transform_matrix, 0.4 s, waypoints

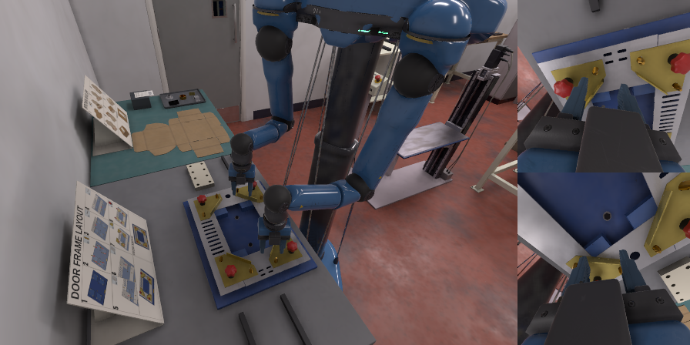R 267 -202 112, -1 0 -100, 52 -85 0, 50. L 415 33 113, 1 0 -100, 59 -81 0, 50. Base. Camera 874 281 861, -64 -43 -64, -58 81 3
right matrix: 0.851 0.524 -0.005 0.267 0.524 -0.851 -0.003 -0.202 -0.006 0.000 -1.000 0.112; gripper: 0.050
left matrix: 0.808 0.589 0.006 0.415 0.589 -0.808 -0.001 0.033 0.005 0.004 -1.000 0.113; gripper: 0.050
base: 0.000 0.000 0.000

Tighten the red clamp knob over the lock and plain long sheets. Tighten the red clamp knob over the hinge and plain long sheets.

right matrix: 0.121 0.993 -0.006 0.232 0.993 -0.121 -0.005 -0.199 -0.006 -0.005 -1.000 0.113
left matrix: 0.075 0.997 0.006 0.382 0.997 -0.075 0.005 0.053 0.005 0.006 -1.000 0.112
